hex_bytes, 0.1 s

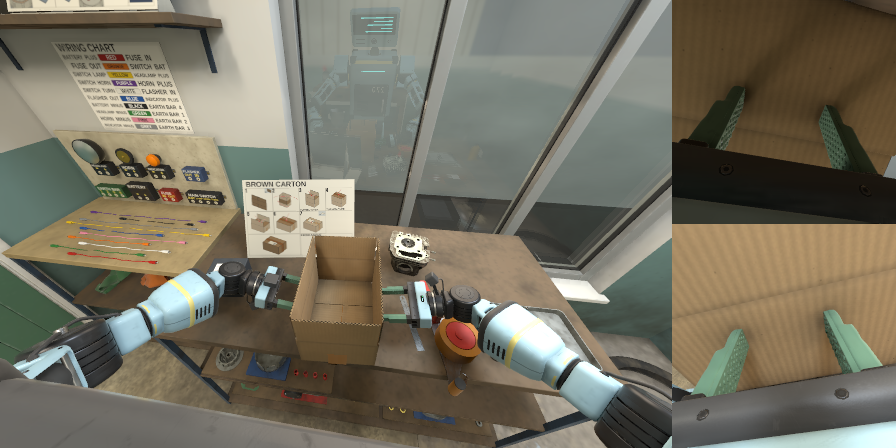R 128 568 345, -97 23 13, 13 -1 99, 70. L -96 569 375, 96 24 -10, 11 0 99, 69. Base. Head 8 39. Camera 665, 0 63 78, 100 0 0

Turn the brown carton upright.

8008008008008008005D68047FF8008008008005E1800800800800800
